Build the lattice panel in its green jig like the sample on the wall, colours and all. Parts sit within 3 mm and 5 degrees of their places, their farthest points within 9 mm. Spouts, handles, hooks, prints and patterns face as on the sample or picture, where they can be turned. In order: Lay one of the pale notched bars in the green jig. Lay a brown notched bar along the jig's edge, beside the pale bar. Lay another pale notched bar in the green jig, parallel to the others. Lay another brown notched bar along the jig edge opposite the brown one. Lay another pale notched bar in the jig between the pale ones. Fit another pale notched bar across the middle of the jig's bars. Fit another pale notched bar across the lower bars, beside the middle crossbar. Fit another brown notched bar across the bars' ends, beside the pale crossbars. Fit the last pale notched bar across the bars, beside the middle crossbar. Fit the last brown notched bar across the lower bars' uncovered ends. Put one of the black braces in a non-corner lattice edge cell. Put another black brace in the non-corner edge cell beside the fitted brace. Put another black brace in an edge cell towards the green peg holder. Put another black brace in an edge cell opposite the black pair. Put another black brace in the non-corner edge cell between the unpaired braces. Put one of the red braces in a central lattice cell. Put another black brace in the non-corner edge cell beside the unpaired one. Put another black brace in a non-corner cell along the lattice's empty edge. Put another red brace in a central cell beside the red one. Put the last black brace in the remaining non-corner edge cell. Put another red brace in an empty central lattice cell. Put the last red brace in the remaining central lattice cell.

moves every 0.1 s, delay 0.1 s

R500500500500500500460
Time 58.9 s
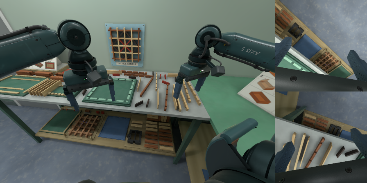C536 R551567339499600500409499459110e612530299 L461565317500600499409500459110e403526274 E476536

R501502499500502500460
R501506498500506500460
R503513496500512500460
R505521493500520500460
R508529491500528500460
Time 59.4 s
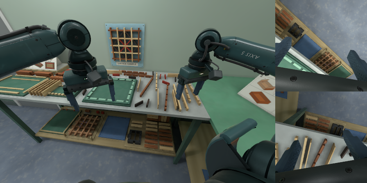C536 R552571338499600500404499471079e613532298 L461565317500600499409500459110e403526274 E476536

R509535489500534500460
R509535488500534500463
R508531489500530500500
R506523492500523500500e506512489
R503515495500515500500e505506492
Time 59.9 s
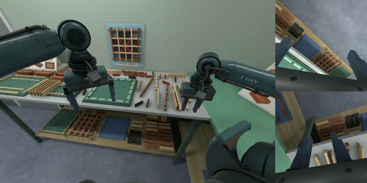C536 R556588332500600500403500525034e617544292 L461565317500600499409500459110e403526274 E476536

R502507497500508500500e503501496
hold
R500500500
hold
R500500500500500500500
R500500500
L500501503502499500500
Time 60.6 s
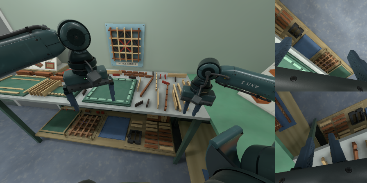C536 R557590331500600500406500535028e619546289 L461565317500600499409500459110e403526274 E476536

L499502507504499499500
L498502511506498498500
L497502515509497497500
L496503520512496496500
L495502524514495495500
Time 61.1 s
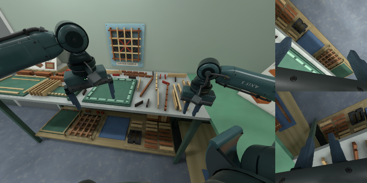C536 R557591331500600500406500535028e619546289 L460566322503600508410506456110e401527273 E476536

L493500528517495494500
L492498532519495494500e487514493
L490495535522495494500
L489491536524495493500
L487486536527496493500
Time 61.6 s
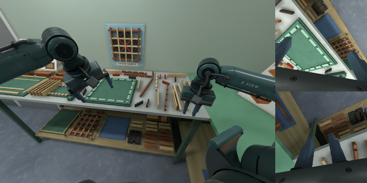C536 R557591331500600500406500535028e619546289 L457566337510592538416529454110e395533270 E476536

L485480534529497493500
L483473532530499494500
L481467528532500495500
L480461522534503498500e480514479
L480454515536506502500e480509476
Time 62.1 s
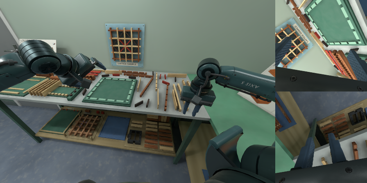C536 R557591331500600500406500535028e619546289 L449554354517559579423558473110e386541262 E476536

L481448506537508506500e480504474
L483447496537510511500e480501472
L487448486536512517500e481498470
L493455476533514521500e482497468
L499465467531516525500e484497467
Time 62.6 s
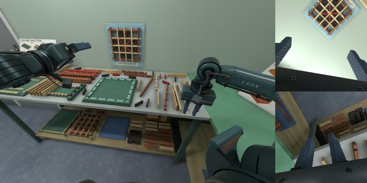C536 R557590331500600500406500535028e619546289 L440529355528504596415548523110e376542248 E476536

L504478461528518528500e485497465
L508493456524518531500
L510507452520519534500
L508522451516519535500e491498465
L504535450512518537500e493501465
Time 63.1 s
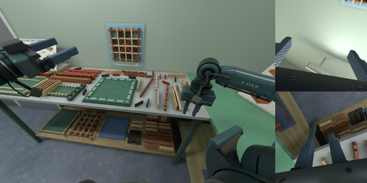C536 R557591331500600500406500535028e619546289 L442521332564486575424477561110e368540226 E476536

L498548451508517538500e495501465
L491556452504516538500e496498463
L482561454499515538500e498500467
L473563455496513537500
L465563455493511536500
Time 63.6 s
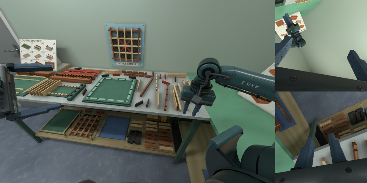C536 R557590331500600500406500535028e619546289 L439544310579525556469437572110e366540211 E476536

L459560455491509535500
L454555455489507534500
L451549455487505531500
L449542456486503529500
L450535457486501526500
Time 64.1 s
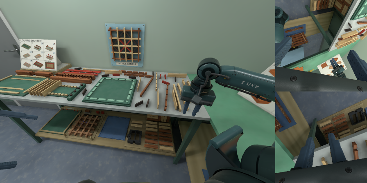C536 R557590331500600500406500535028e619546289 L418574286556575536518446582110e368540194 E476536

L453528459486500524500
L457522460486499521500
L461517463487499519500
L465512467488498516500
L471508471490498514500
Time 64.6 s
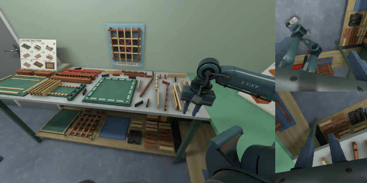C536 R557590331500600500406500535028e619546289 L394588265520597515534478592110e371542183 E476536

L477505475491498511500
L482503480493498508500
L487502486495498506500
L492501491497499504500
L496500495498500502500
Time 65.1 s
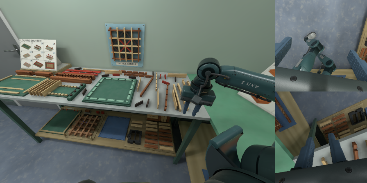C536 R557590331500600500406500535028e619546289 L383590253502600502533498594110e373542178 E476536

L499500499
hold
hold
hold
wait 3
B503501498
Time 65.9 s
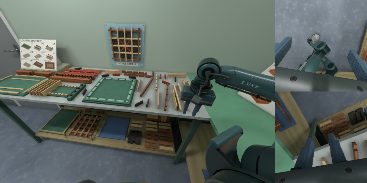C536 R557590331500600500406500535028e619546289 L382590252500600500533500594110e373542178 E476536

B510503494
B522507487
B534510479
B545513472
B554515467
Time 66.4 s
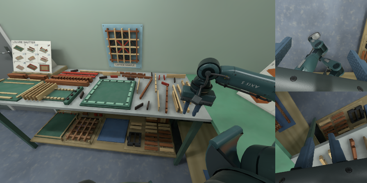C536 R557590331500600500406500535028e619546289 L382590252500600500533500594110e375542175 E476536

B560517463
B564518460
B566518459
B566518460
B563517462
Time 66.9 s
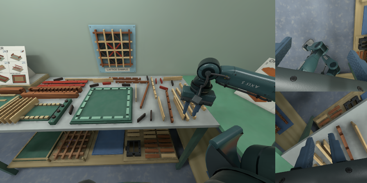C536 R557590331500600500406500535028e620546288 L382590252500600500533500594110e376542173 E476536

B557516464
B550514468
B541512474
B531509481
B519506488
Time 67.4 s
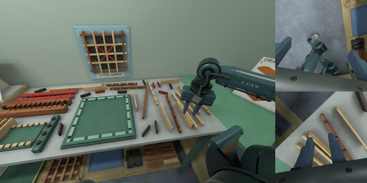C536 R557591331500600500406500535028e619546289 L382591252500600500533500594110e375542175 E476536

hold
hold
hold
hold
hold
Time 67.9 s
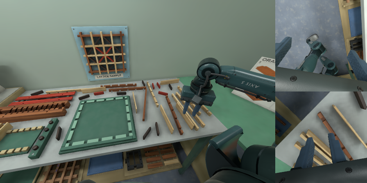C536 R557590331500600500406500535028e618546290 L382590252500600500533500594110e373542178 E476536

hold
hold
R502501504500505500500
R504503509500511500500
R509505518500522500500
R513507525500532500500
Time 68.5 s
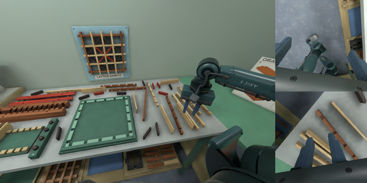C536 R558591334500600500411500545028e618545290 L382590252500600500533500594110e373542178 E476536

R516510533500541500500
R518511538500546500500
R520512540500549500500
R520511540501550500500
R520512540501550500500
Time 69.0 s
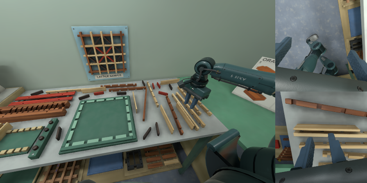C536 R567597352500600499468501595028e616542294 L382590252500600500533500594110e373542178 E476536

R520511540500550500500
R520512540500550499500
R520511540501550499500
R520511540501550499500
R520511540501549500500
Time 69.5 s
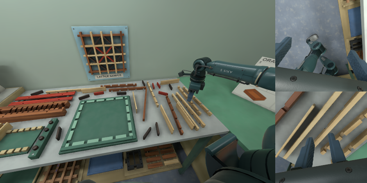C536 R579603374500600500562500579028e608537306 L382590252500600500533500594110e373542178 E476536

R519511539501548500500
R518511537501546500500
R515511531500538500500
R511512523500528500500
R506512514501516499500
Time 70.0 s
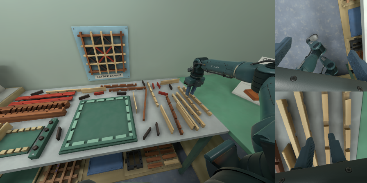C536 R587609391499600499598501518028e596538318 L382590252500600500533500594110e373542178 E476536

R503511506501508499500
R501507502
hold
hold
hold
R501503501
